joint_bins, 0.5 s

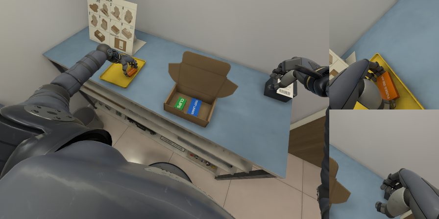R joints 41 33 -24 126 29 -95 43, 548 -173 1081, 27 14 -95, 96 0 28, 30, tips 15 24 125, 21 69 125, 4 70 126, -12 70 122, -28 72 109. L joints 25 55 -22 70 69 -51 -19, 577 499 821, 0 0 -100, -99 17 0, 65, tips 15 -7 124, 21 -87 125, 4 -87 125, -13 -81 122, -28 -83 109. Torso joints 716. Base. Head 26 60. Camera 110 29 1410, 45 22 -87, 44 -90 0

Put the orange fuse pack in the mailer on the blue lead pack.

128 128 128 128 128 128 128 80 128 128 128 128 128 128 128 128 128 128 128 128 128 128 128 112 143 130 186 102 118 189 132 128 128 128 128 128 128 128 128 128 128 128 128 128 128 128 128 128 128 128 128 128
